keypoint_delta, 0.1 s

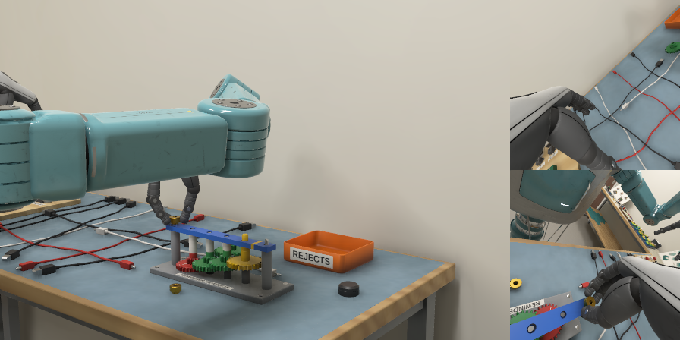R -139 279 1136, 1 100 0, -100 1 4, 13, tips 14 31 124, 24 60 125, 7 59 126. L -449 170 1288, 0 100 0, -62 0 -78, 96, tips 15 12 123, 21 -106 124, 4 -106 125. Base. Camera 375, 0 17 98, 100 1 0

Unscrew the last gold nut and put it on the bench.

R502499499501500481494500520t501495500i500506500m500508499 L501500499499499501499499501 B500500500
